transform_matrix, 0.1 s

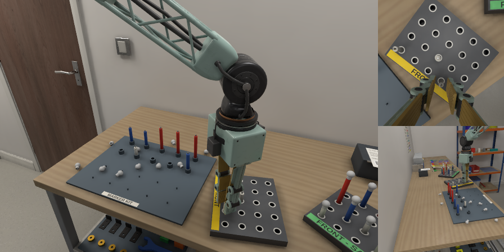R 891 -303 64, 0 0 -100, 4 -100 0, 28. Base. Camera 639 -701 547, 30 82 -48, 94 -33 1
matrix: 0.999 0.039 -0.002 0.891 0.039 -0.999 -0.001 -0.303 -0.002 0.000 -1.000 0.064; gripper: 0.028
base: 0.000 0.000 0.000

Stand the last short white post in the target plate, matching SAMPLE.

matrix: 0.999 0.039 -0.002 0.887 0.039 -0.999 -0.001 -0.296 -0.002 0.001 -1.000 0.092
